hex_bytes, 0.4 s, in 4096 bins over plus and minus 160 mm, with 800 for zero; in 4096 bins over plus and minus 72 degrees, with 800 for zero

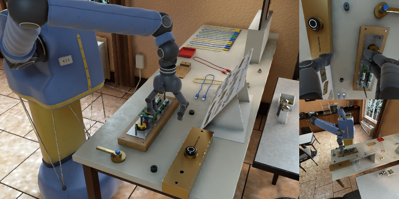R 59 671 994, -1 100 -1, -91 0 41, 86, tips 0 -56 176, 15 53 178, -15 53 178. Base. Camera 816, -1 52 85, 100 1 0

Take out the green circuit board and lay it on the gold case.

569BC37FF7F27FD80F691800800800800800800800800800800800800
